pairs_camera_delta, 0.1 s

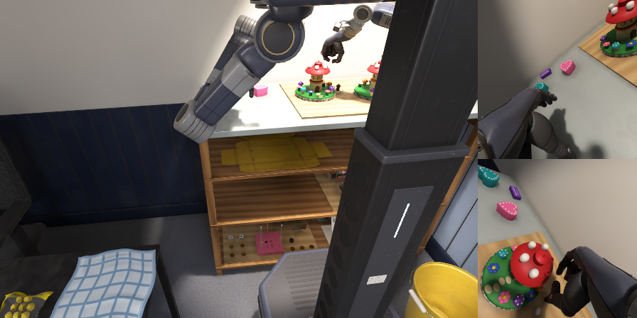R 383 -399 1124, 10 78 62, -52 -49 70, 4, tips 18 33 107, 19 60 108, 7 43 71, -10 40 64, -22 40 57. L 36 -253 970, 4 83 55, 11 55 -83, 96, tips 15 12 123, 21 -106 124, 4 -106 125, -13 -107 122, -28 -104 102. Base. Camera 1303, -3 -83 -55

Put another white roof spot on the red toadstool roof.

R: position x=+30 y=+21 z=+13 rotation rx=+0.0 ry=+0.6 rz=-1.8 grip=+8 thumb thumb_x=+0 thumb_y=-5 thumb_z=+0 index index_x=-1 index_y=+6 index_z=+0 middle middle_x=-1 middle_y=+0 middle_z=+3 ring ring_x=+0 ring_y=+0 ring_z=+2 little little_x=+0 little_y=+0 little_z=+1 | L: position x=+0 y=+0 z=+0 rotation rx=+0.0 ry=+0.0 rz=+0.0 | base forward=+0 left=+0 turn_left=+0.0
